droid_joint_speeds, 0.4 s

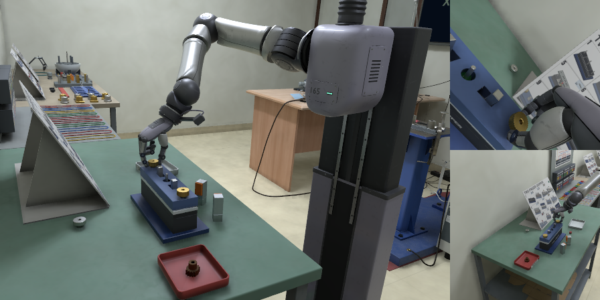R joints 124 67 27 122 39 45 -93, 463 -249 106, 0 0 -100, 99 -15 0, 11, tips 12 23 104, 13 56 105, 5 36 59, -8 34 52. Torso joints 825. Base. Camera 886 547 436, -61 -73 -31, -78 63 5

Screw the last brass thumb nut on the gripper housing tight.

[-0.48, -0.62, 0.53, -0.28, 0.73, 1.19, 1.65, 1.00, 0.000, 0.000, 0.000, 0.000, 0.000, 0.000, 0.000, 0.000, -0.008, 0.000, 0.000, -0.004, 0.006, 0.000, 0.000, 0.000]
